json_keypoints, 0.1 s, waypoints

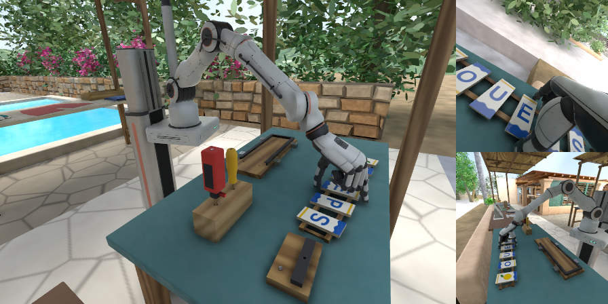R 771 -321 27, 3 7 -100, 94 -34 1, 79, tips 22 -2 177, 22 135 180, 9 61 105, -14 57 93, -30 56 84. Base. Camera 638 -987 419, -30 87 -39, 95 32 -4
{"arm": {"points": [767.7, -329.4, 146.9, 724.7, -304.4, 26.9, 818.1, -338.3, 27.5], "thumb": [21.5, -2.4, 177.1], "index": [21.6, 135.1, 180.1], "middle": [8.7, 61.4, 104.8], "ring": [-14.2, 57.2, 93.4], "little": [-30.4, 56.0, 84.5]}, "base": [0.0, 0.0, 0.000]}

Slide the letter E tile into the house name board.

{"arm": {"points": [767.4, -329.1, 147.3, 723.6, -304.1, 27.2, 819.0, -338.9, 28.0], "thumb": [21.5, -2.9, 176.5], "index": [21.6, 137.2, 178.2], "middle": [8.7, 61.4, 105.8], "ring": [-14.2, 57.2, 94.1], "little": [-30.4, 54.9, 84.5]}, "base": [-0.1, 0.0, 0.000]}
